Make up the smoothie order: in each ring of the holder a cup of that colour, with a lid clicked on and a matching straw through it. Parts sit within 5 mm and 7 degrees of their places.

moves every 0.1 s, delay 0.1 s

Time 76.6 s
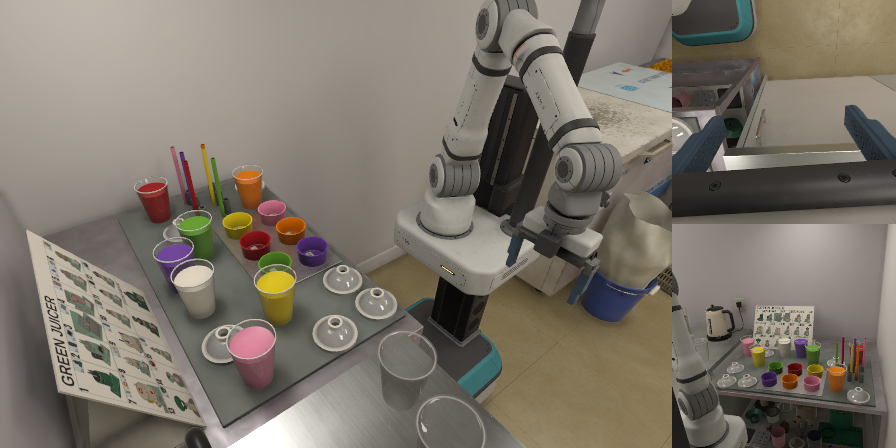C537 R588634384499600500561501420110e581542471

hold
B503500494
B511500480
B518499463
R496501499 B520500454
B514501459
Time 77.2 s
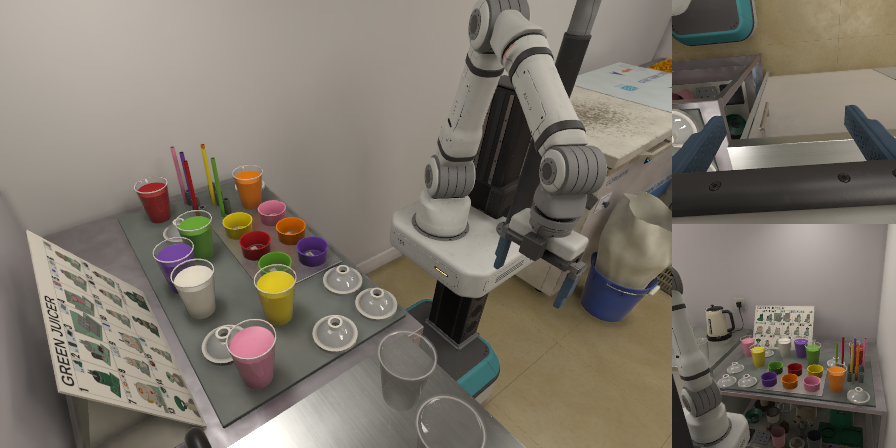C537 R579634381500600500557501418110e576542469

B508500473
B510499485
R502499500 B517498492
B518498495
B511499497
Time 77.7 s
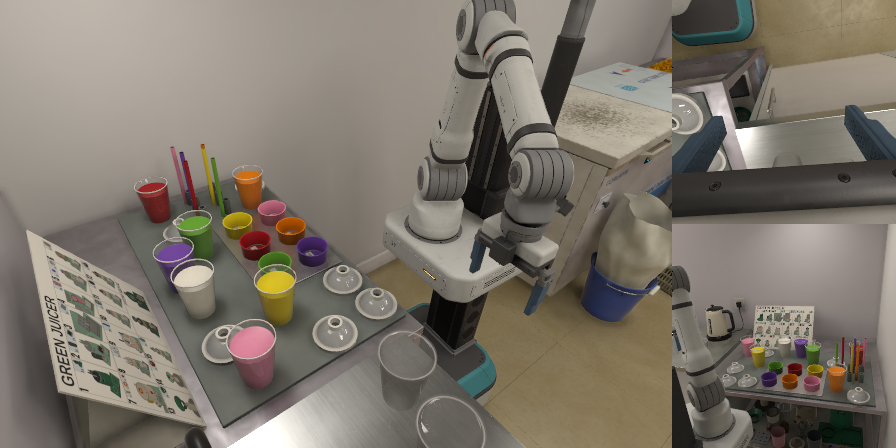C537 R567634378500600500553500415110e568542465

hold
hold
R499500500
hold
hold
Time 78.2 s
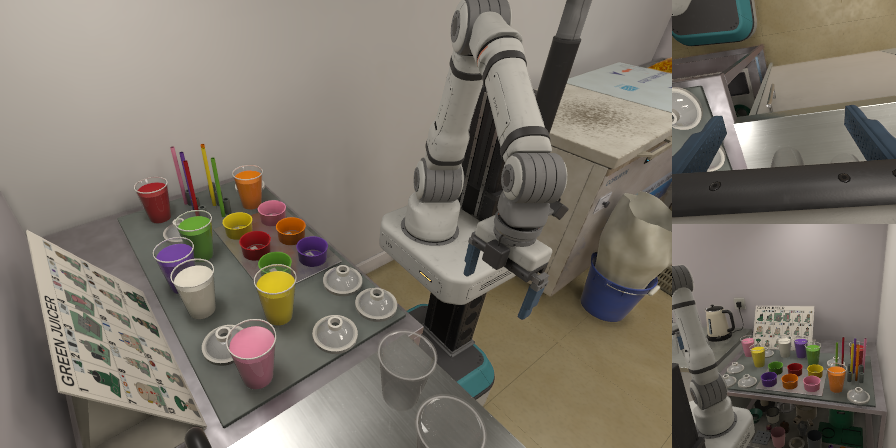C537 R565634377500600500552501415110e566542464

hold
hold
R492500499500501500494 B500500500
R482501499500502500500
R466502498500504500500
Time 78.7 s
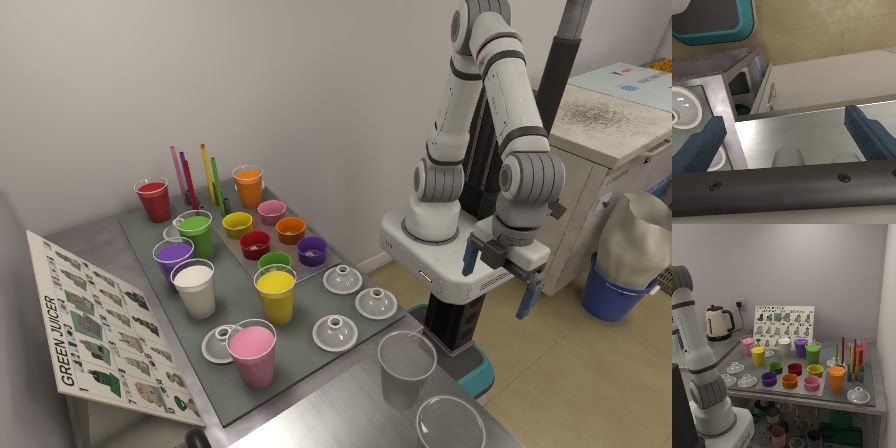C537 R563634377499600500552501414110e566542464

R455503497500505500500
R447503496500506500500
R444503496500506500500
R443502496500506501500
R443503496500506501500
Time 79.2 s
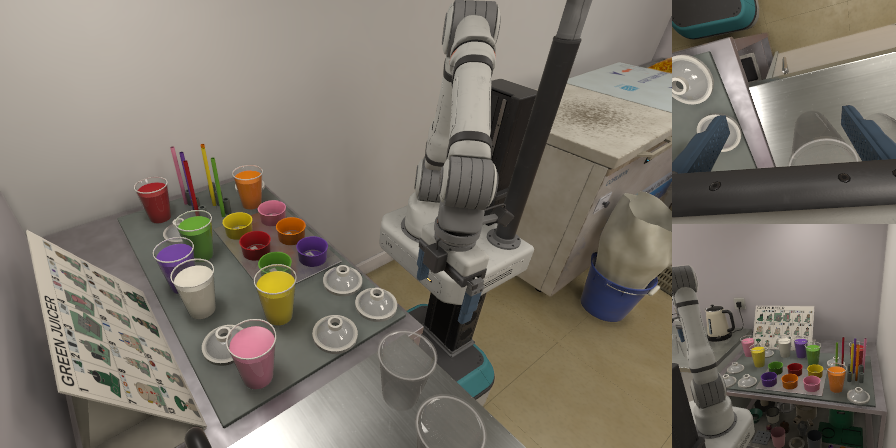C537 R539635376500600500543500410104e560543461

R444504496500506501500
R444505496500506500500
R444505496500506500500
R444506496500506501500
R444508496500506501500
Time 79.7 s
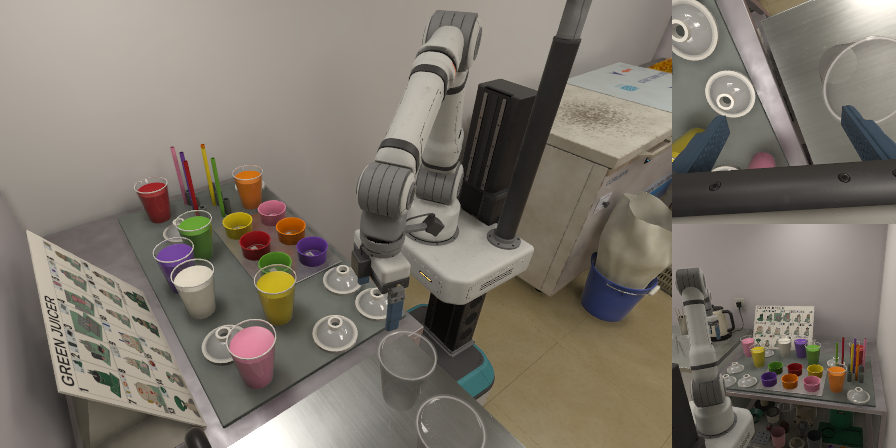C537 R510638375501600501534500406104e550546453

R445510496500506501500
R445513496500507500500
R445514495500506501500
R445515495500506501500
R446515495499506501500
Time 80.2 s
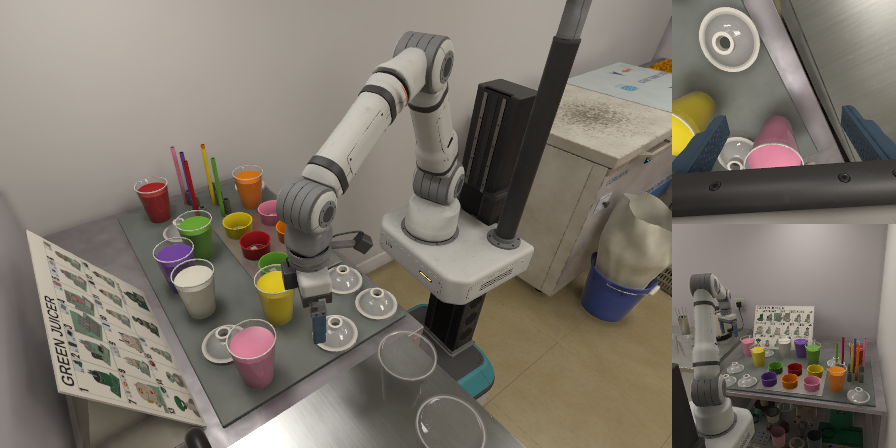C537 R482644373500600501523501403104e536554444

R448515496499506500500
R451514496500506500500
R462511497
R475508498500503501500
R489503500
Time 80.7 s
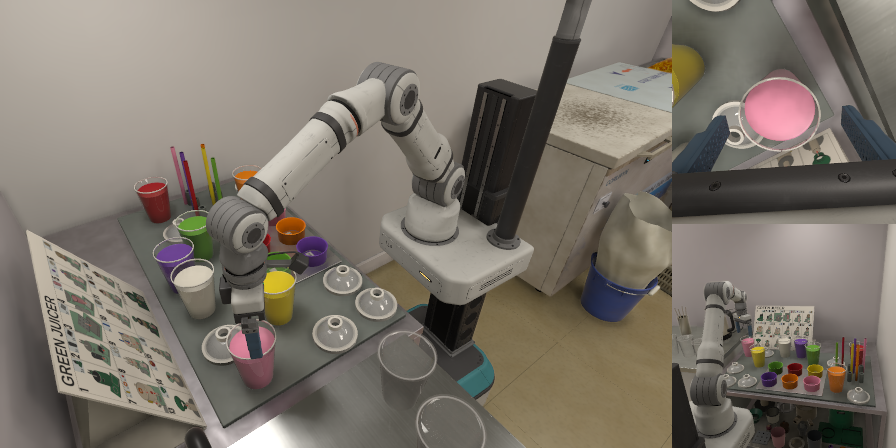C537 R458651372501600501514501401104e521565437

R496500500
hold
hold
R500500501
R500501502
R500506503
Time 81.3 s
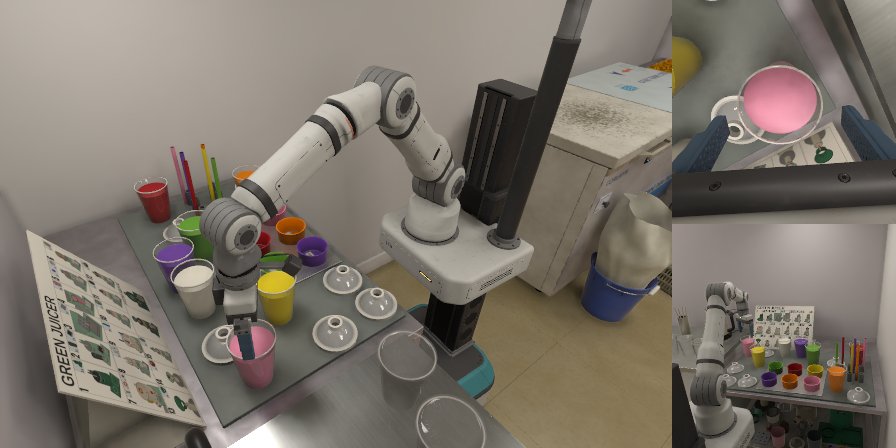C537 R456651372500600501513501401104e519567436

R500512503500500500497
R500517502
R499520500
R500519500500500500497
R500517500
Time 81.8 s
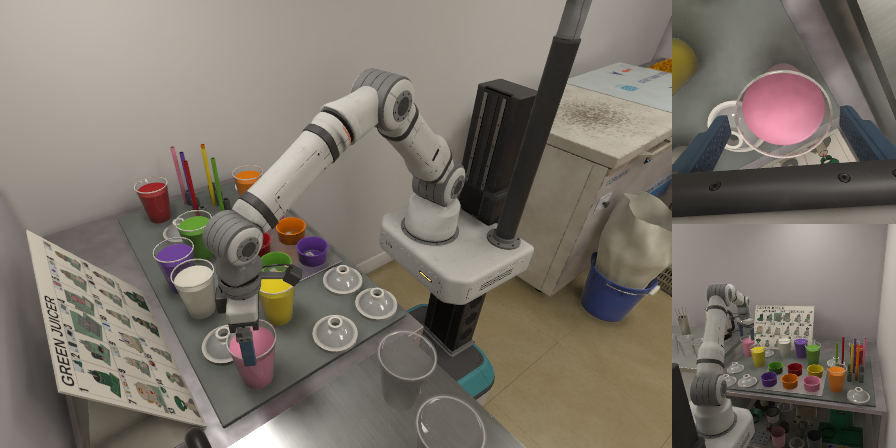C537 R456658373500600501513501401098e518568436

R500511500500500500497
R500506500
R500502500500500500497
hold
R500500501500500500497
